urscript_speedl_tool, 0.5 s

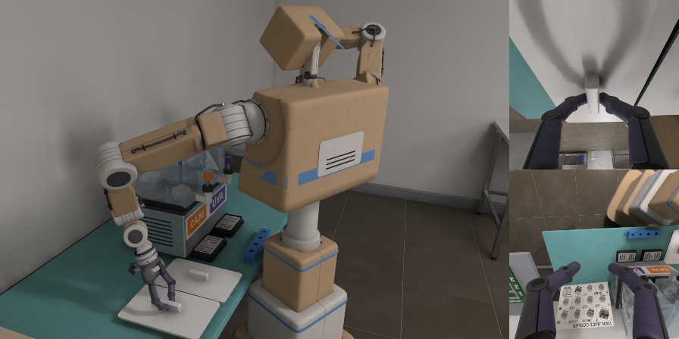R 200 393 1649, -8 100 4, -42 0 -91, 42, tips 0 -29 146, 0 29 147. L -230 821 981, 38 91 -14, 34 0 94, 11, tips 0 13 145, 0 -15 146. Base. Camera 868, 1 37 93, 100 -3 0

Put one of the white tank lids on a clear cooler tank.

speedl(in_tool([0.000, 0.000, 0.000, 0.00, 0.00, 0.00]), a=5) # right
rq_move(171) # right
set_thumb([0.000, 0.000, 0.000]) # right
set_index([0.000, 0.000, 0.000]) # right
speedl(in_tool([-0.039, 0.065, -0.166, -0.12, 0.02, 0.00]), a=5) # left
rq_move(255) # left
set_thumb([0.000, 0.000, 0.000]) # left
set_index([0.000, 0.000, 0.000]) # left
set_base([0.000, 0.000, 0.000])
